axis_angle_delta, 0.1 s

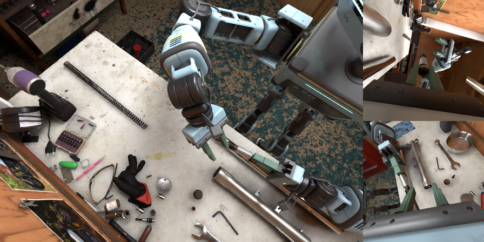R 557 -192 202, 9 66 -74, 99 -16 -3, 42. L 493 -86 151, 17 -98 5, -1 5 100, 25. Camera 742 -214 779, -31 -18 -94, -61 79 5

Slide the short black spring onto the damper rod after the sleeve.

right position: 3.1 1.3 -0.1; rotation: -0.17 0.01 -0.99 16.7
left position: -1.6 3.8 -0.1; rotation: -0.98 -0.19 -0.09 0.4; gripper: 0.0
